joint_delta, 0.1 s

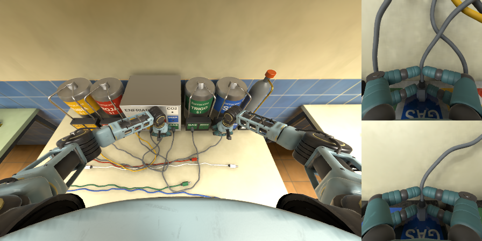R joints 49 42 -79 77 62 -66 -53, 484 -255 29, 4 0 -100, -2 100 0, 1, tips 19 -9 108, 19 9 108, -19 15 108, -19 -14 108. L joints 48 24 -77 74 52 -73 -39, 477 116 28, 5 0 -100, -1 100 0, 1, tips 19 8 108, 19 -9 108, -19 -14 108, -19 15 108. Torso joints 869. Base. Head 0 56. Camera 118 0 717, 56 0 -83, 0 -100 0

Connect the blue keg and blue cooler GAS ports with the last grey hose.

R504492502484505499490520t500487501i500512501m500506502r500493502 L502493501487504500494519t500513501i500488501m500493501r500506501 B500500500
